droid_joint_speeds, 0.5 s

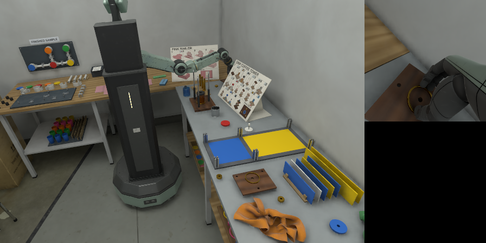R joints 84 59 46 7 -69 -11, 200 -817 71, 0 0 -100, 27 -96 0, 44, tips 19 28 149, 31 89 150, 9 94 150, -14 52 67. Torso joints 469. Base. Camera -1583 -135 885, 83 -11 -54, -17 -98 -7

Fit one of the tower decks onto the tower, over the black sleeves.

[0.00, 0.01, 0.02, 0.00, -0.03, 0.00, 0.74, 0.000, 0.000, 0.000, 0.000, 0.000, 0.000, 0.000, 0.000, 0.000, 0.000, 0.000, 0.000, 0.000, 0.000, 0.000, 0.000]
